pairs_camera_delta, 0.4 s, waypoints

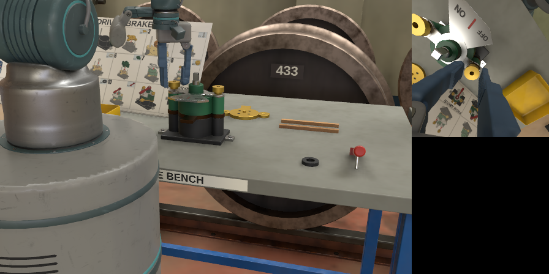R -98 -141 1168, -1 94 33, -98 6 -19, 34. Camera 1251, 1 -94 -33

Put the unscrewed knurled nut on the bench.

position x=+4 y=-6 z=+14 rotation rx=+0.0 ry=+52.9 rz=+18.7
